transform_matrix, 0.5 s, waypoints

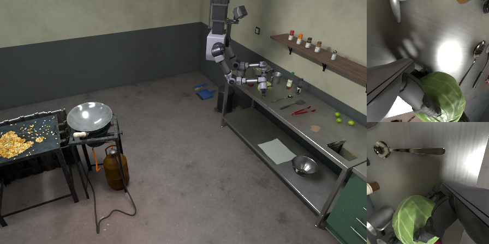R 570 -33 176, 3 99 -12, 21 -12 -97, 85, tips 15 -5 124, 25 94 125, 5 96 125, -15 92 121, -37 91 108. L 569 88 175, 3 -99 -14, -21 -14 97, 84, tips 15 0 125, 25 -98 126, 5 -102 124, -15 -95 121, -38 -93 108. Base. Camera 353 -2708 1595, -20 78 -59, 97 26 1
right matrix: 0.978 0.208 0.029 0.570 -0.003 -0.122 0.993 -0.033 0.210 -0.971 -0.118 0.176; gripper: 0.085; thumb: 0.015 -0.005 0.124; index: 0.025 0.094 0.125; middle: 0.005 0.096 0.125; ring: -0.015 0.092 0.121; little: -0.037 0.091 0.108
left matrix: 0.978 -0.208 0.027 0.569 -0.002 -0.139 -0.990 0.088 0.209 0.968 -0.137 0.175; gripper: 0.084; thumb: 0.015 0.000 0.125; index: 0.025 -0.098 0.126; middle: 0.005 -0.102 0.124; ring: -0.015 -0.095 0.121; little: -0.038 -0.093 0.108
base: 0.000 0.000 0.000

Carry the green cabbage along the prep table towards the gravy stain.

right matrix: 0.978 0.206 0.027 0.569 -0.001 -0.124 0.992 -0.024 0.208 -0.971 -0.121 0.175; gripper: 0.073; thumb: 0.015 0.006 0.125; index: 0.025 0.093 0.126; middle: 0.005 0.095 0.125; ring: -0.015 0.091 0.121; little: -0.038 0.091 0.108
left matrix: 0.978 -0.208 0.025 0.568 -0.001 -0.124 -0.992 0.075 0.209 0.970 -0.121 0.175; gripper: 0.071; thumb: 0.015 -0.003 0.126; index: 0.025 -0.094 0.127; middle: 0.005 -0.098 0.126; ring: -0.015 -0.094 0.122
